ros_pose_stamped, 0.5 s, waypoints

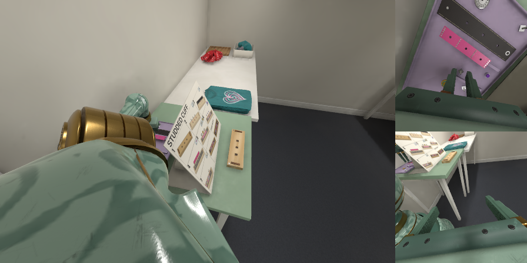R 276 -215 71, 42 81 -42, 89 -45 3, 110. L 144 597 52, 2 2 -100, 90 -44 1, 22. Base. Head 60 45. Camera 108 70 571, 36 62 -70, 87 -50 0
right_pose: {position: {x: 0.2758, y: -0.2154, z: 0.0706}, orientation: {x: -0.712, y: -0.450, z: -0.465, w: 0.272}}
right_gripper: {position: 0.1100}
left_pose: {position: {x: 0.1443, y: 0.5971, z: 0.0520}, orientation: {x: -0.849, y: -0.528, z: -0.011, w: 0.002}}
left_gripper: {position: 0.0220}
base: {forward: 0.0000, left: 0.0000, turn_left: 0.000}
head: {pan: 1.048, tilt: 0.779}

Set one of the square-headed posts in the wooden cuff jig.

right_pose: {position: {x: 0.2762, y: -0.2151, z: 0.0705}, orientation: {x: -0.712, y: -0.450, z: -0.465, w: 0.272}}
left_pose: {position: {x: 0.1434, y: 0.5863, z: 0.0397}, orientation: {x: -0.867, y: -0.498, z: -0.007, w: 0.000}}
